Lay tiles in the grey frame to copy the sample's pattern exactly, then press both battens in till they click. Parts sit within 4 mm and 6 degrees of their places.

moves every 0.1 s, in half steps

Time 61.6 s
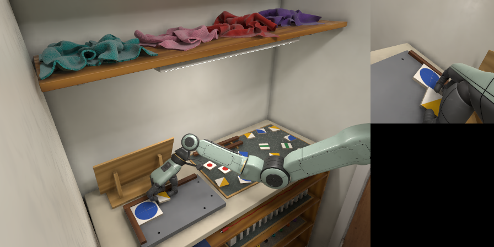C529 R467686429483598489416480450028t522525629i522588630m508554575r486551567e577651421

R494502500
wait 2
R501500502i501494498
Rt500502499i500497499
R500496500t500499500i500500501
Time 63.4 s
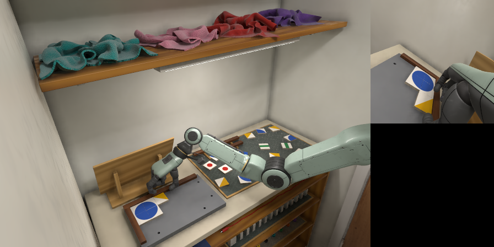C529 R470678433482598491410480460034t520519635i521593636m508552587r486548577e580654421

R569492562500542497500t500500499m500501503
R577492568500548497500
R585492575502552496500m500500501
R592492579500556494500
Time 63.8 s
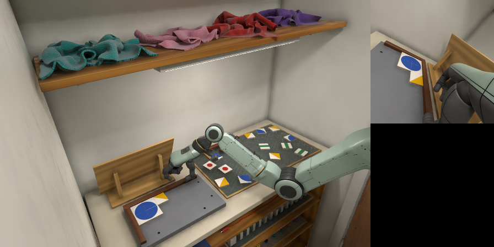C529 R487676448481598499402481494035t520520634i521593636m508553589r486548579e593667420

R593490584500558494500
R593490584500558494500
R593490584499560496500
R593490581499560496500
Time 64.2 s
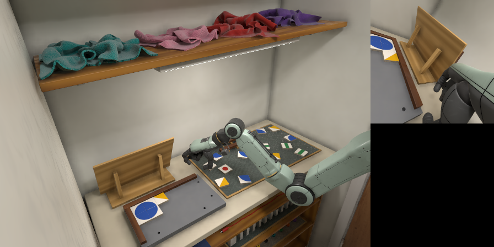C529 R508674466484599505409484538034t520520634i521593636m508552589r486548579e604673419

R594488582500558494500
R594488582500558494500
R594490582499558496500
R594488582499558496500
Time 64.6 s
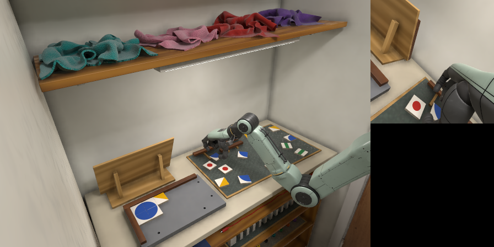C529 R530671484489599509434486574034t520520634i521593636m508552589r486548579e610676420

R594488582498560494500
R595488580498560494500
R595488580499558496500
R596488581497558497500
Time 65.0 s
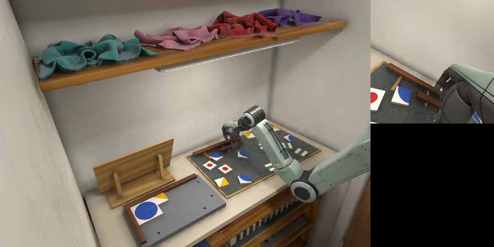C529 R551668501496599510472489595034t520520634i521593636m508552589r486548579e611674425

R596492581497558497500
R597494583497560497500
R597496583497560497500
R597500583497558497500
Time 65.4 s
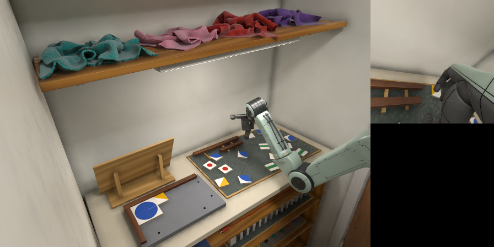C529 R574667518500600508517492598034t520520634i521593636m508552589r486548579e612671434

R597506583497558500500
R597508583497560500500
R597512583497558500500
R596518584497558500500
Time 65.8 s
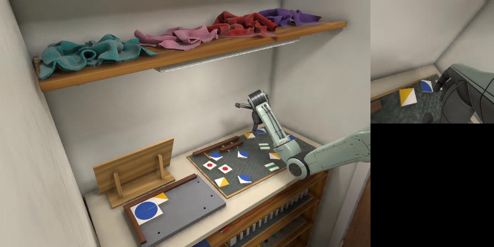C529 R595669536502600504558495581034t520520634i521593636m508552589r486548579e615664446

R597522583496558501500
R596526581497558503500
R588530575498552501500
R579534567498546501500
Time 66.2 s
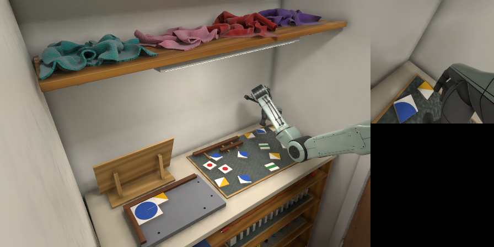C529 R616675552501600500587499550034t520520634i521593636m508552589r486548579e620654461

R562538554501538502500
R543542537501526502500
R524536522500514500500
R509516508
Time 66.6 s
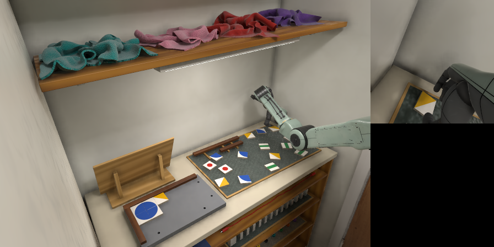C529 R627682561500600499595500531034t520520634i521593636m508552589r486548579e624646468

hold
R500500500
hold
R500512500
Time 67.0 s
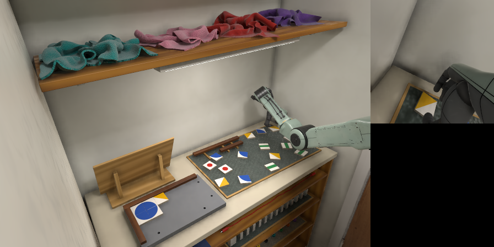C529 R627684561500600500595500530034t520520634i521593636m508552589r486548579e624647468

R500530500
R500538500
R498530501501502502500
R498518501
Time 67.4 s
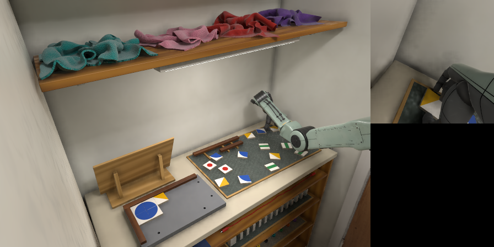C529 R627690561500600500596500529034t520520634i521593635m508552589r486548579e625648467

hold
hold
R498512501t501503495i501496495
R498516501t502507495i502493495
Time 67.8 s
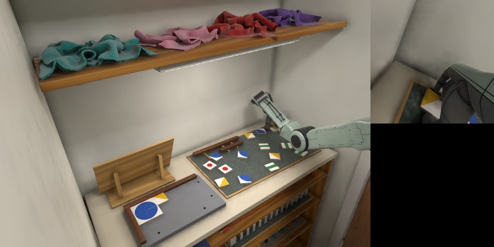C529 R627690561500600501596500529034t520520633i521593634m508552589r486548579e625648467

R498518501t502510496i502490496
R500514500t501503501i500499500
R499514498t500500502i500498500m500500498r500500499
Rt500503501i501495500m500500496r500500496
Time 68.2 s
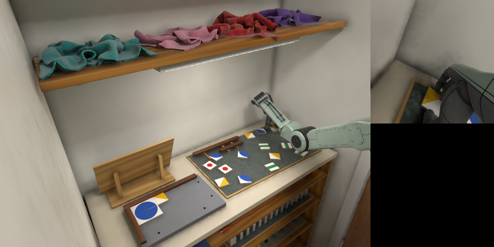C529 R627691562499600501596500529027t522524630i522589630m508552589r486548579e625648467

Rt500504500i501494499
Rt500505499i501493498m500500496r500500496
R497510500t500506497m500500496r500500497
R497502500m500500496r500500497
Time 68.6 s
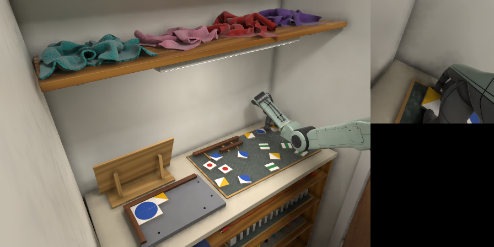C529 R627692562499600501596501529027t522524630i522588630m508552584r486549574e625648467

R499490498t501507497i501492498m500500496r500501497
R497474497500498497500
R491444492500496497500m500500496r500501497
R479426481500494500500
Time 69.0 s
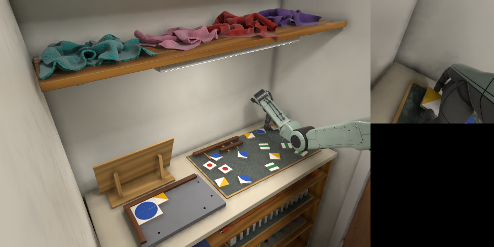C529 R626685561500600500595500531027t522525629i522588630m508552579r486550571e624648467

R447440456502486499500m500501497r500501497
R416468430500478497500
R402486416499468496500
R400494414500460497500t500506498m500501499r500501499
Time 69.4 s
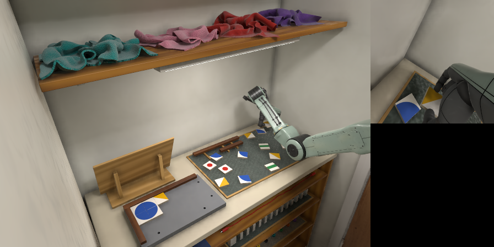C529 R610676548501600502589498546027t522525629i522588630m508553576r486551568e617655458

R403500415500456497500
R405500413500454497500
R403500412499458498500
R402500410499462498500
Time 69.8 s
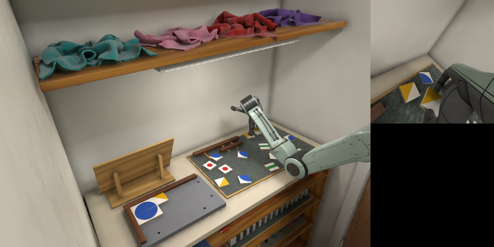C529 R588676529503600503569496572027t522525629i522588630m508554576r486551567e611665443

R405500410502464499500
R406502409502464499500
R408502408500466500500
R408500408500468500500
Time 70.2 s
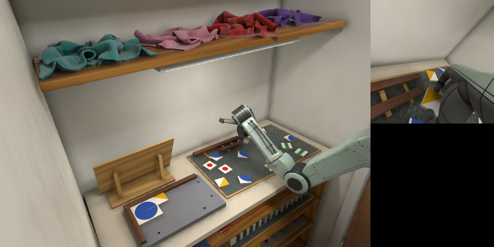C529 R567675510503600506547494588027t522525629i522588630m508554576r486551567e606670429

R409500407500470500500
R411502405500472500500
R412502404502476499500
R412500404503478500500
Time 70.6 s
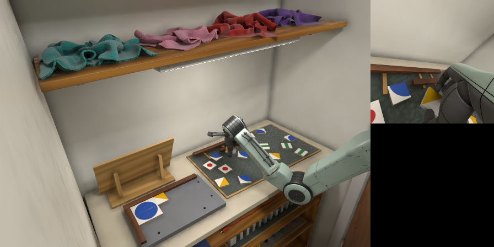C529 R547676489503600508527492596027t522525629i522588630m508554576r486551567e601672418

R414500403501480502500
R414502403501480502500
R415502404501482502500
R417502403503486500500
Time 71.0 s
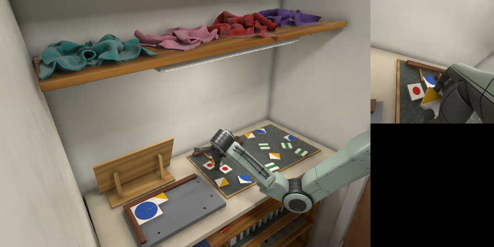C529 R527676468501599511513489599027t522525629i522588630m508554576r486551567e594670408

R417500403502488499500
R414500403500488500500
R415500404501482502500
R417500403503474503500t499506498
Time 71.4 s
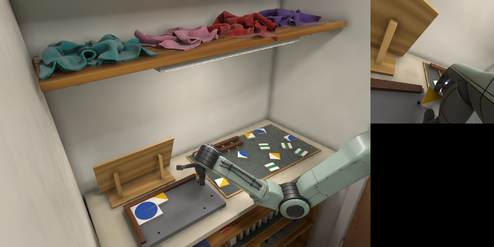C529 R510676449501599513504487599027t522525629i522588630m508554576r486551567e585665398

R417500403503472503500
R417502403503470500500
R416502406503470500500
R416500406503472503500
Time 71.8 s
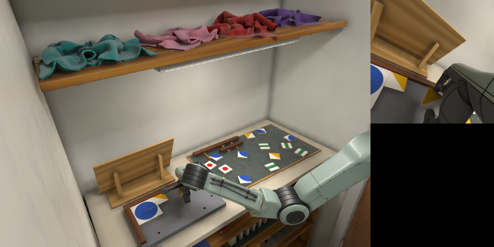C529 R488676425498599516480484597027t521525629i522588630m508554576r486551567e578660389

R415500404501472504500
R415502404503470503500
R416506406503472503500
R420510410501474504500
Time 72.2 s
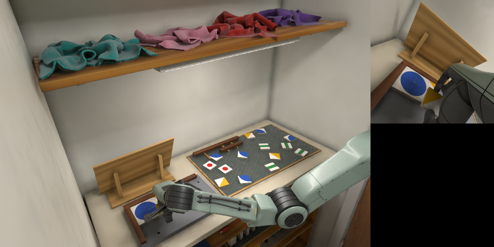C529 R468677404494598518460481590027t521525629i522588630m508554576r486551567e570650379

R440520433501478504500
R462526459501486504500
R483518483500492503500
R495506497
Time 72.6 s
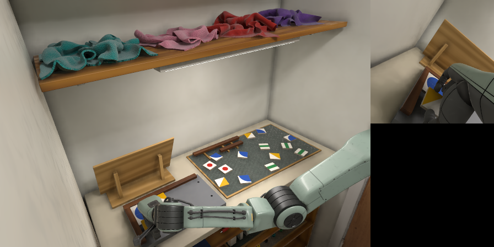C529 R459682394491598518450480584027t521525629i522588630m508554576r486551567e567645375

hold
hold
hold
hold
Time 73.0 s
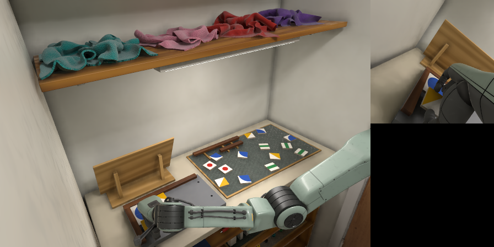C529 R459682394490598518450480584027t521525629i522588630m508554576r486551567e567646375

R498510501500502503500
R496522501
R496522501500500503500
R496514501
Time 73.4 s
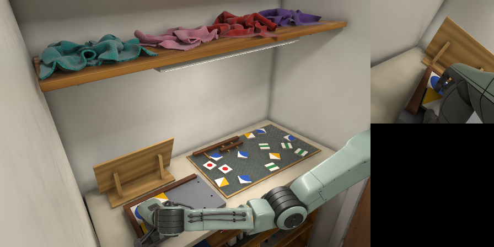C529 R458685394488598518451479585027t521525629i522588630m508554576r486551567e567646375

R496508501
R494502502
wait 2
R500498500
hold
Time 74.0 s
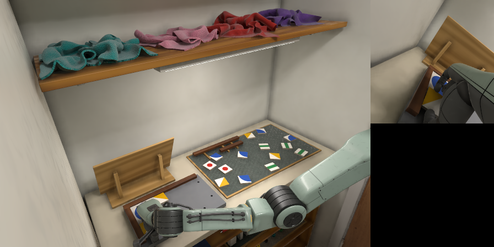C529 R457686394488598517451479585027t521525629i522588630m508554576r486551567e567645375

Rt500505499i501494499
R500500500t500502500i500498500
R499500498t500499500i500501500
R500498500
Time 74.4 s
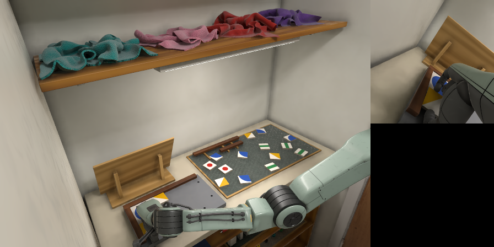C529 R456686394488598517451479585028t521524629i522589631m508554576r486551567e567645375

R501494502t500499500
R501490502t500499500i500500501
R500488503t497497504i499503505
R497494508t497495505i498503506m500500501r500500501
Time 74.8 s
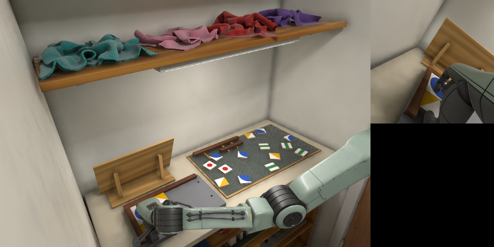C529 R456684395488598518451479585033t520522631i521592634m508554576r486551567e567645375

R495498512t498497504i499502503m500499506r500498506
R495496510t501499502m500499507r500497508
R498490504t500500501m500500507r500498507
R502476499t500501500m500499506r500499504
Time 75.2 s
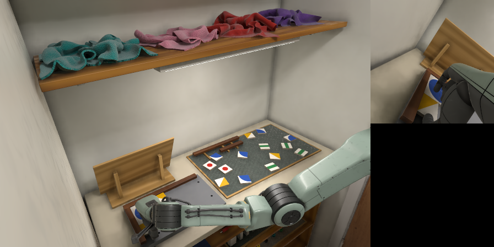C529 R456683396488598518451479585035t519519635i521593635m508553584r486549576e566644376

R506464500500500497500t501501500r500500502
R529474515m500499503r500500502
R553492531499502498500m500500503r500500502
R569502541496502498500r500500502
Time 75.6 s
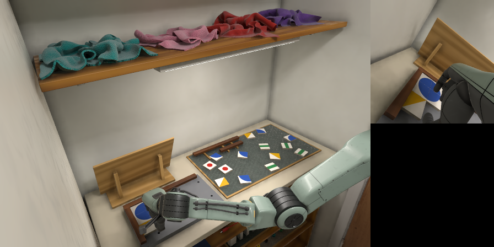C529 R462678399489598517451480585034t520520634i521593635m508552588r486548578e569649378

R577498547497502497500r500500502
R584500552497504497500m500500501
R592500555497504497500
R602500560496504495500
